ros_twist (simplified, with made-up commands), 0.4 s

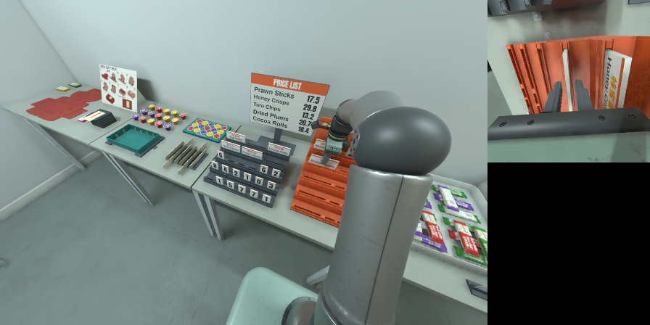R 588 72 187, 0 0 -100, 100 0 0, 22. Base. Camera 5 183 684, 62 29 -73, 42 -91 0

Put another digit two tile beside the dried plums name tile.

twist: {linear: {x: -0.015, y: 0.033, z: 0.078}, angular: {x: 0.00, y: 0.00, z: 0.00}}
gripper: {position: 0.022}
cmd_vel: {linear: {x: 0.000, y: 0.000}, angular: {z: 0.000}}
